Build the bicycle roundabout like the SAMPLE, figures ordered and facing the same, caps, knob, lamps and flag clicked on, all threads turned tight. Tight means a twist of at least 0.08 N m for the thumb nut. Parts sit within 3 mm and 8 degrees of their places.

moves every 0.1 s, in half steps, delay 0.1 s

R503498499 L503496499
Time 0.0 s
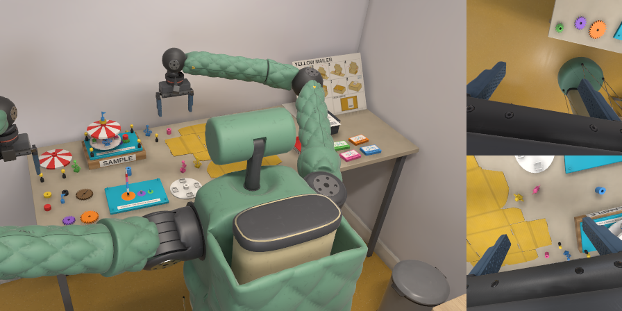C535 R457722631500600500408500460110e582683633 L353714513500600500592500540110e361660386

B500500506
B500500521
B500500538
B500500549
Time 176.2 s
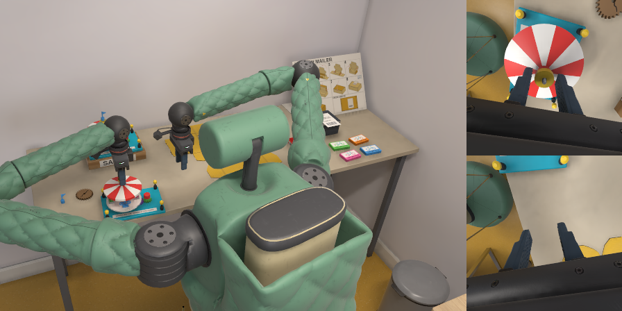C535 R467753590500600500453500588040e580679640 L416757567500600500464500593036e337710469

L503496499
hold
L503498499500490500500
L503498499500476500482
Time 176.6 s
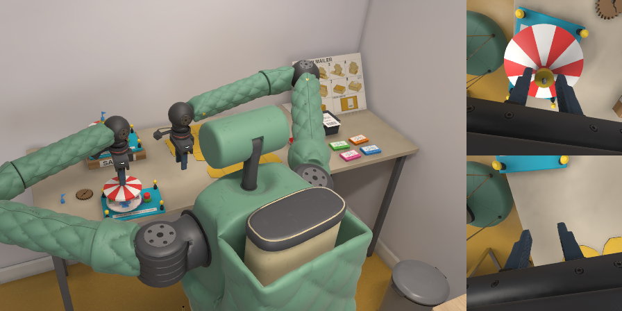C535 R467753590500600500453500588040e580679640 L416757567500600501464499593036e337709469

L501496498500476500500
hold
hold
hold
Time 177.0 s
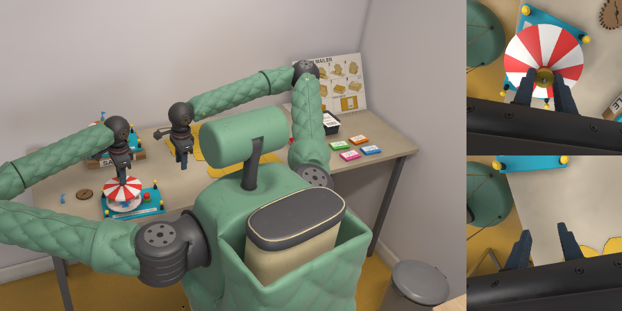C535 R467753590500600500453500588040e580679640 L416757567500600501452500587027e337710469

L503500499500528500500
L503504499500572500500
L502506501500602500500e500510504
L502506501500610500500
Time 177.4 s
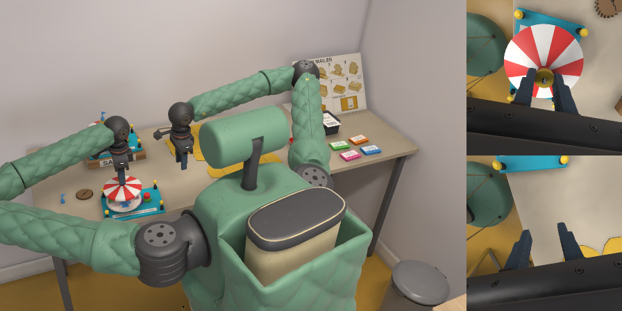C535 R467753590500600500453500588040e580679640 L416757567500600501475499597027e337710469

L503506499499610502500
L503506499499614502500e501512509
L503506499500612500500
L503506499498610499500e500508506
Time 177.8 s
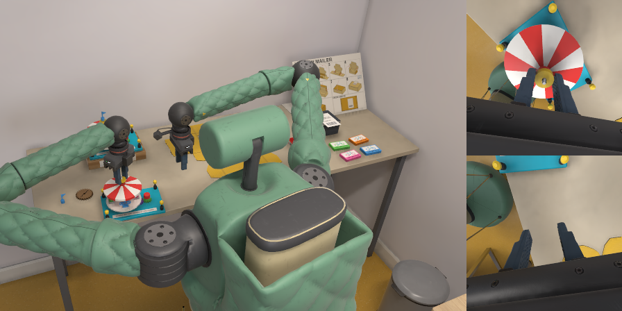C535 R467754590500600500453500588040e580679640 L416757567500600501554500584027e337711469

L503506499499612502500
L503506499499612502500
L503506499500610500500e502508507
L503506499500610500500
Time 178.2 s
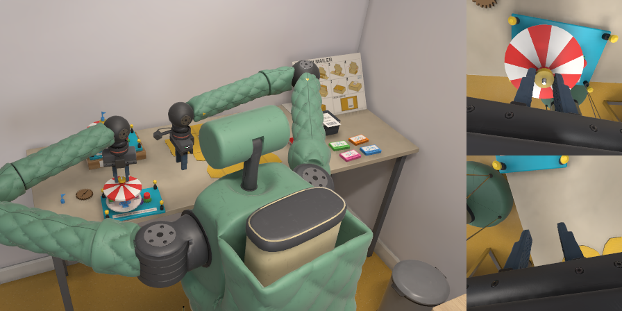C535 R467753590500600500453500588040e580679640 L416757567500600501599500516027e337712469

L503506499499610502500
L503506499499612502500
L503506499499612502500e502508507
L503506499499614502500
